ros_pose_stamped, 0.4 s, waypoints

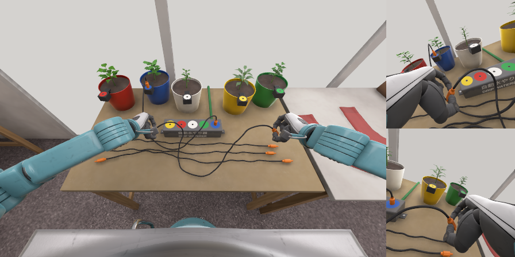R 434 -287 157, 23 24 -94, 91 -38 12, 2, tips 15 35 105, 18 59 107, 6 45 62. L 464 152 118, 12 -29 -95, -97 -25 -5, 2, tips 18 -34 105, 21 -58 108, 6 -45 62. Base. Head 0 54. Camera 135 0 592, 59 0 -81, 0 -100 0
right_pose: {position: {x: 0.4340, y: -0.2872, z: 0.1566}, orientation: {x: -0.815, y: -0.554, z: -0.165, w: 0.036}}
right_gripper: {position: 0.0023}
right_thumb: {thumb_x: 0.0145, thumb_y: 0.0346, thumb_z: 0.1052}
right_index: {index_x: 0.0184, index_y: 0.0589, index_z: 0.1073}
right_middle: {middle_x: 0.0062, middle_y: 0.0449, middle_z: 0.0625}
left_pose: {position: {x: 0.4642, y: 0.1518, z: 0.1175}, orientation: {x: 0.780, y: -0.606, z: 0.139, w: 0.078}}
left_gripper: {position: 0.0020}
left_thumb: {thumb_x: 0.0175, thumb_y: -0.0345, thumb_z: 0.1054}
left_index: {index_x: 0.0214, index_y: -0.0582, index_z: 0.1076}
left_middle: {middle_x: 0.0063, middle_y: -0.0447, middle_z: 0.0624}
base: {forward: 0.0000, left: 0.0000, turn_left: 0.000}
head: {pan: 0.000, tilt: 0.941}

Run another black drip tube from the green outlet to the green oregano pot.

right_pose: {position: {x: 0.4790, y: -0.2322, z: 0.1866}, orientation: {x: -0.808, y: -0.458, z: -0.335, w: 0.155}}
right_gripper: {position: 0.0000}
right_thumb: {thumb_x: 0.0163, thumb_y: 0.0477, thumb_z: 0.0981}
right_index: {index_x: 0.0213, index_y: 0.0438, index_z: 0.0975}
right_middle: {middle_x: 0.0063, middle_y: 0.0450, middle_z: 0.0624}
left_pose: {position: {x: 0.5042, y: 0.0518, z: 0.1175}, orientation: {x: 0.750, y: -0.550, z: 0.306, w: 0.204}}
left_gripper: {position: 0.0006}
left_thumb: {thumb_x: 0.0192, thumb_y: -0.0482, thumb_z: 0.0996}
left_index: {index_x: 0.0207, index_y: -0.0445, index_z: 0.0985}
left_middle: {middle_x: 0.0063, middle_y: -0.0447, middle_z: 0.0623}
base: {forward: 0.0001, left: 0.0005, turn_left: 0.000}
head: {pan: -0.004, tilt: 0.936}
